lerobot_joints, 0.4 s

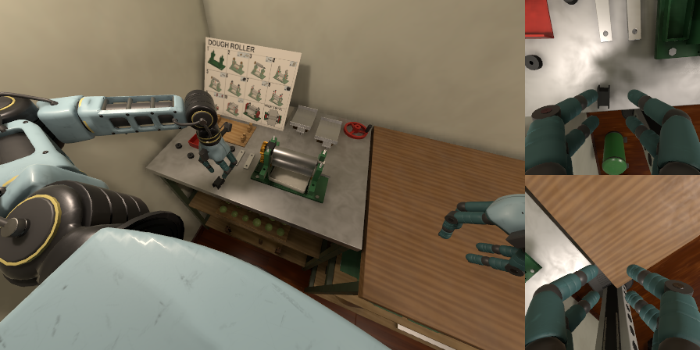R joints 89 73 -74 127 -81 102 -5, 370 -265 215, 0 0 -100, -51 -86 0, 32, tips 19 -24 131, 19 24 131, -19 24 131, -19 -25 131. L joints 107 87 -117 131 -96 82 -44, 348 318 91, 0 0 -100, 3 -100 0, 34, tips 19 25 132, 19 -25 131, -19 -25 131, -19 25 131. Torso joints 710. Base. Head 29 56. Camera 115 35 558, 49 27 -83, 48 -88 0
{"right_j1.pos": 89.4, "right_j2.pos": 73.4, "right_j3.pos": -73.7, "right_j4.pos": 127.3, "right_j5.pos": -80.7, "right_j6.pos": 102.4, "right_j7.pos": -4.7, "right_grip.pos": 29, "right_thumb_x.pos": 18.6, "right_thumb_y.pos": -24.3, "right_thumb_z.pos": 130.7, "right_index_x.pos": 18.6, "right_index_y.pos": 24.3, "right_index_z.pos": 130.9, "right_middle_x.pos": -18.6, "right_middle_y.pos": 24.1, "right_middle_z.pos": 131.0, "right_ring_x.pos": -18.6, "right_ring_y.pos": -24.7, "right_ring_z.pos": 131.4, "left_j1.pos": 106.8, "left_j2.pos": 87.2, "left_j3.pos": -116.8, "left_j4.pos": 131.3, "left_j5.pos": -96.2, "left_j6.pos": 81.6, "left_j7.pos": -44.1, "left_grip.pos": 30, "left_thumb_x.pos": 18.7, "left_thumb_y.pos": 25.3, "left_thumb_z.pos": 131.6, "left_index_x.pos": 18.6, "left_index_y.pos": -24.8, "left_index_z.pos": 131.1, "left_middle_x.pos": -18.6, "left_middle_y.pos": -24.6, "left_middle_z.pos": 131.3, "left_ring_x.pos": -18.6, "left_ring_y.pos": 25.0, "left_ring_z.pos": 131.1, "t1.pos": 710.1, "forward.pos": 0.0, "left.pos": 0.0, "turn_left.pos": 0.0, "pan.pos": 28.5, "tilt.pos": 56.1}

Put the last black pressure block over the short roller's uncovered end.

{"right_j1.pos": 89.4, "right_j2.pos": 73.3, "right_j3.pos": -73.8, "right_j4.pos": 127.2, "right_j5.pos": -80.8, "right_j6.pos": 102.4, "right_j7.pos": -4.7, "right_grip.pos": 29, "right_thumb_x.pos": 18.6, "right_thumb_y.pos": -24.9, "right_thumb_z.pos": 130.6, "right_index_x.pos": 18.6, "right_index_y.pos": 24.1, "right_index_z.pos": 130.9, "right_middle_x.pos": -18.6, "right_middle_y.pos": 24.7, "right_middle_z.pos": 130.5, "right_ring_x.pos": -18.6, "right_ring_y.pos": -25.3, "right_ring_z.pos": 130.6, "left_j1.pos": 103.6, "left_j2.pos": 92.2, "left_j3.pos": -118.7, "left_j4.pos": 132.6, "left_j5.pos": -100.9, "left_j6.pos": 79.4, "left_j7.pos": -47.7, "left_grip.pos": 30, "left_thumb_x.pos": 18.7, "left_thumb_y.pos": 25.3, "left_thumb_z.pos": 131.6, "left_index_x.pos": 18.6, "left_index_y.pos": -24.7, "left_index_z.pos": 131.0, "left_middle_x.pos": -18.6, "left_middle_y.pos": -25.2, "left_middle_z.pos": 131.2, "left_ring_x.pos": -18.6, "left_ring_y.pos": 24.8, "left_ring_z.pos": 131.1, "t1.pos": 710.1, "forward.pos": 0.0, "left.pos": 0.0, "turn_left.pos": 0.0, "pan.pos": 28.5, "tilt.pos": 56.1}
